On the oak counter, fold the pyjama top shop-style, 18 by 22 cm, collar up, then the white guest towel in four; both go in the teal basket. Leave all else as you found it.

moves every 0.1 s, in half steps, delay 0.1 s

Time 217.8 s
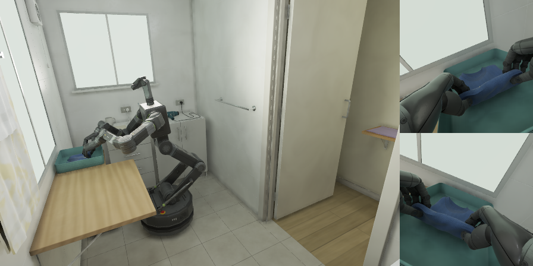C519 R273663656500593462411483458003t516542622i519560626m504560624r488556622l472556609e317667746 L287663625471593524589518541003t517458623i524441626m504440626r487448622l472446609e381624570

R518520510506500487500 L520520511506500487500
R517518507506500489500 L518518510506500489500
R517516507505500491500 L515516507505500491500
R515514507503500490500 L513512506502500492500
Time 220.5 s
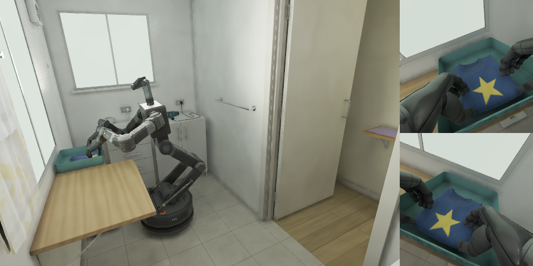C519 R281664660516594470409501458040t515519624i521574625m504575625r487575622l472577609e316666745 L295664629487594532591498542040t515480624i521426625m504426625r487425622l472423610e381621569

R506468506499500502500 L510468503
R506466506 L510466503499500502500
R504464506499500502500 L508462501497500501500
R504460506499500504500 L506460500497500503500
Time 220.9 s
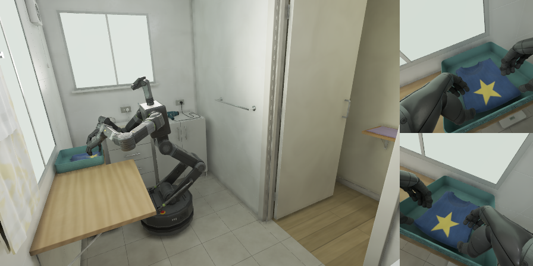C519 R282658661515594469409500458042t515518624i521575625m504576625r487576622l472578609e314664744 L296658629486594531591500542042t515481624i521425625m504425625r487424622l472422610e382619568

R502456507 L504456499
R502452507499500502500 L505454497499500502500
R500450506497500501500 L506450496499500502500e504472495
R499446508497498503500 L506446496499500504500e503470497
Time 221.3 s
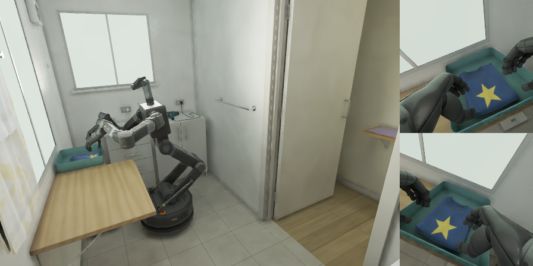C519 R282649662513594469409498458042t515518624i521575625m504576625r487576622l472578609e311661742 L297649629484594530591502542042t515481624i521425625m504425625r487424622l472422610e382615568

R499448508 L506448496e503472497
R502466507499500502500 L504466499
R501486503
hold
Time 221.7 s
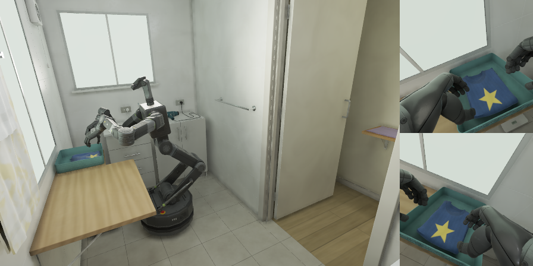C519 R282641663512594468410496458042t515518624i521575625m504576625r487576622l472578609e307656740 L298641628483594530591503542042t515481624i521425625m504425625r487424622l472422610e383610567

hold
hold
R496484505500500506500 L502484494494500504500
R489470509500500513500 L501468484491500508500
R482458511501502517500 L499456477488500511500
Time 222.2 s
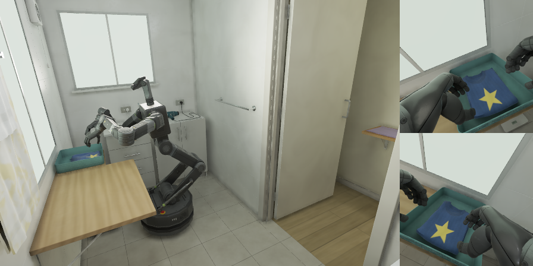C519 R281640663510594468410495458042t515518624i521575625m504576625r487576622l472578609e306655739 L297640627482594529591505542042t515481624i521425625m504425625r487424622l472422610e383610567

R479454512501502517500e480470508 L500452475486498512500
R476444515500502521500 L499444470483498513500
R475438519499502523500 L500438466481498515500
R476432524500502525500 L503432463481498515500
